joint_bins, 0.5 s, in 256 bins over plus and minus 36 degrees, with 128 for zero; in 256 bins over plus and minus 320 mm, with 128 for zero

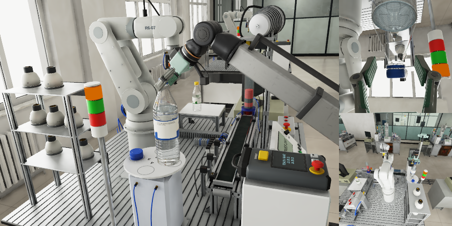R joints 10 123 212 209 0 -78 0, 940 -152 624, 69 -12 -71, 17 99 0, 65. Torso joints 673. Base. Camera 579 697 839, 36 -87 -33, -93 -36 -6

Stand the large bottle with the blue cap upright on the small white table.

128 128 128 128 128 129 130 66 128 128 128 128
